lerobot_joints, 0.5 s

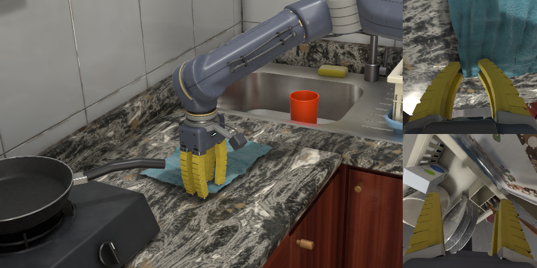R joints 98 12 -87 79 136 -118 108, 639 0 1134, 0 0 -100, -3 -100 0, 110. L joints 91 23 107 88 64 86 91, 354 758 930, 0 0 -100, 72 -69 0, 36. Camera -750 882 1575, 90 -10 -43, -14 -99 -6
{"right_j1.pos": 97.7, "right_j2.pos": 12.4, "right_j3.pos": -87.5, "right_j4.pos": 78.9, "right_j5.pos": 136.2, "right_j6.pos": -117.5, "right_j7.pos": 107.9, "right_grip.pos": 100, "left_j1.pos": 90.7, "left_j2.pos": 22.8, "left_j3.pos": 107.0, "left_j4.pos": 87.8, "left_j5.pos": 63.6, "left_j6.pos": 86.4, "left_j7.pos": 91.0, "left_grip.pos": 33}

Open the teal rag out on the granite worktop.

{"right_j1.pos": 97.8, "right_j2.pos": 12.3, "right_j3.pos": -87.5, "right_j4.pos": 78.8, "right_j5.pos": 136.2, "right_j6.pos": -117.5, "right_j7.pos": 107.9, "right_grip.pos": 100, "left_j1.pos": 89.4, "left_j2.pos": 23.2, "left_j3.pos": 107.8, "left_j4.pos": 87.0, "left_j5.pos": 64.4, "left_j6.pos": 86.4, "left_j7.pos": 91.2, "left_grip.pos": 30}
